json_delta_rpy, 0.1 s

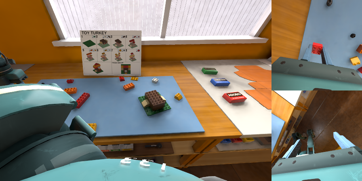R 359 -319 300, 0 0 -100, 0 -100 0, 110. L 49 752 59, -1 0 -100, 73 -68 -1, 30. Base. Head 38 41. Camera 96 52 416, 59 46 -66, 61 -79 0

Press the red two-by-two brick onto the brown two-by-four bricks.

{"left": {"position": {"x": 14.2, "y": -22.1, "z": 2.4}, "grip": 0.00}}
